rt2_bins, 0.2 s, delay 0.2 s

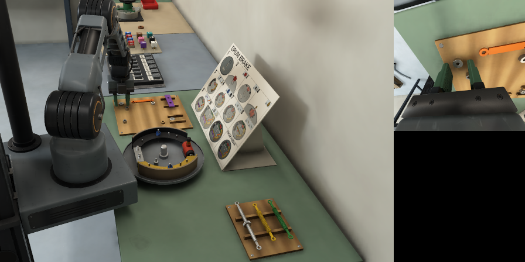R 314 461 23, 0 -1 -100, 98 -20 0, 34. Base. Camera -72 -845 807, 41 72 -56, 89 -45 7

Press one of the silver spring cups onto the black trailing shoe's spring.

0 128 128 127 128 128 128 231 128 128 128
